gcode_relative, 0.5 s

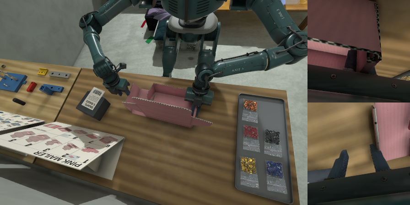R 500 -246 52, 1 10 -99, 4 99 10, 46. L 514 117 27, 44 -1 -90, 3 100 0, 9. Base. Camera 780 98 702, -37 -25 -90, -27 95 -16

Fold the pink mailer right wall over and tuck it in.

T1 G91 G1 X0.7 Y11.1 Z-21.7 A-3.5 B0.0 C0.2 S55.0
T2 G91 G1 X0.0 Y0.0 Z0.0 A0.0 B0.0 C0.0 S7.0
